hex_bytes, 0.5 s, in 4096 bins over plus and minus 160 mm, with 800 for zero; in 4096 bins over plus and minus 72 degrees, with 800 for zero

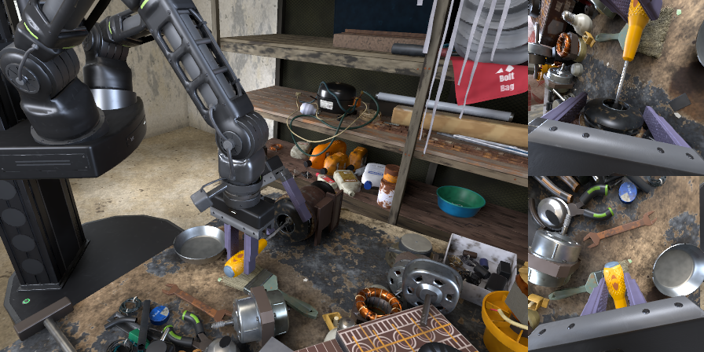R -36 439 499, -2 100 4, -80 -4 59, 31. L 59 435 627, 49 77 -41, -61 64 47, 110. Camera 496, 1 45 89, 100 -2 0

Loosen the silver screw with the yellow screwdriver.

7FF8077F06E380080CFFF8017F880A7FE8158035B6
